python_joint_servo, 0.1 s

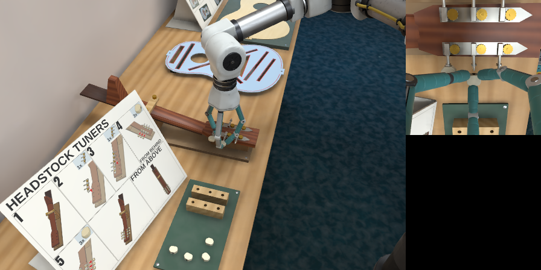R joints 88 51 -104 95 -93 76 69, 506 -223 927, -1 0 -100, -91 41 1, 13, tips 0 -12 198, 11 7 199, -12 6 199. Torso joints 441. Base. Camera 274 485 1668, 28 -67 -69, -92 -38 0
arm.servo_j([1.542, 0.897, -1.807, 1.666, -1.618, 1.320, 1.202])
arm.gripper.move(0.013)
arm.move_thumb(0.000, -0.012, 0.198)
arm.move_index(0.011, 0.007, 0.199)
arm.move_middle(-0.012, 0.006, 0.199)
torso.move(0.441)
base.move(0.000, 0.000, 0.000)

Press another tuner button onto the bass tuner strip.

arm.servo_j([1.540, 0.901, -1.808, 1.655, -1.613, 1.326, 1.183])
arm.gripper.move(0.000)
arm.move_thumb(0.000, -0.002, 0.195)
arm.move_index(-0.003, -0.002, 0.193)
arm.move_middle(0.003, -0.002, 0.193)
